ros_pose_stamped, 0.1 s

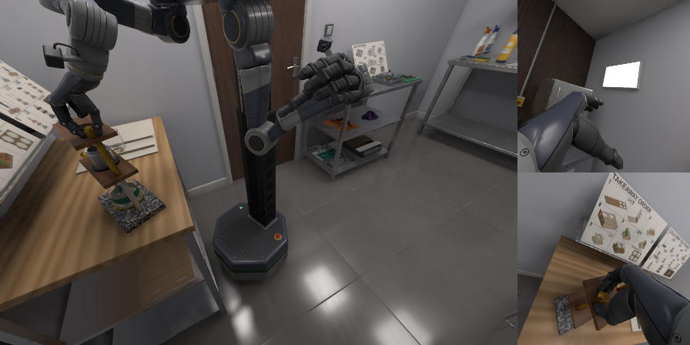R 484 42 1178, 0 0 -100, 76 -65 0, 18, tips 14 29 124, 24 63 125, 6 63 125, -10 43 56, -22 42 51. L 239 479 1280, 92 -28 -26, -38 -63 -67, 96, tips 15 12 123, 21 -106 124, 4 -106 125, -13 -107 122, -28 -104 102. Base. Camera 497 667 1385, -53 -58 -62, -71 70 -5
right_pose: {position: {x: 0.4838, y: 0.0417, z: 1.1785}, orientation: {x: -0.908, y: -0.418, z: -0.003, w: 0.000}}
right_gripper: {position: 0.0183}
right_thumb: {thumb_x: 0.0144, thumb_y: 0.0293, thumb_z: 0.1240}
right_index: {index_x: 0.0235, index_y: 0.0627, index_z: 0.1251}
right_middle: {middle_x: 0.0063, middle_y: 0.0626, middle_z: 0.1253}
right_ring: {ring_x: -0.0101, ring_y: 0.0431, ring_z: 0.0556}
right_little: {little_x: -0.0219, little_y: 0.0419, little_z: 0.0510}
left_pose: {position: {x: 0.2392, y: 0.4788, z: 1.2801}, orientation: {x: -0.683, y: 0.403, z: -0.592, w: 0.144}}
left_gripper: {position: 0.0960}
left_thumb: {thumb_x: 0.0150, thumb_y: 0.0120, thumb_z: 0.1231}
left_index: {index_x: 0.0211, index_y: -0.1057, index_z: 0.1242}
left_middle: {middle_x: 0.0040, middle_y: -0.1062, middle_z: 0.1253}
left_ring: {ring_x: -0.0125, ring_y: -0.1069, ring_z: 0.1215}
left_little: {little_x: -0.0281, little_y: -0.1044, little_z: 0.1022}
base: {forward: 0.0000, left: 0.0000, turn_left: 0.000}

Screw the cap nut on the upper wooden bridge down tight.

right_pose: {position: {x: 0.4834, y: 0.0415, z: 1.1778}, orientation: {x: -0.939, y: -0.344, z: 0.001, w: -0.002}}
right_gripper: {position: 0.0034}
right_thumb: {thumb_x: 0.0185, thumb_y: 0.0454, thumb_z: 0.1200}
right_index: {index_x: 0.0222, index_y: 0.0555, index_z: 0.1229}
right_middle: {middle_x: 0.0059, middle_y: 0.0542, middle_z: 0.1221}
right_ring: {ring_x: -0.0104, ring_y: 0.0426, ring_z: 0.0558}
right_little: {little_x: -0.0213, little_y: 0.0411, little_z: 0.0513}
left_pose: {position: {x: 0.2393, y: 0.4785, z: 1.2801}, orientation: {x: -0.683, y: 0.404, z: -0.592, w: 0.144}}
base: {forward: 0.0000, left: 0.0002, turn_left: 0.000}
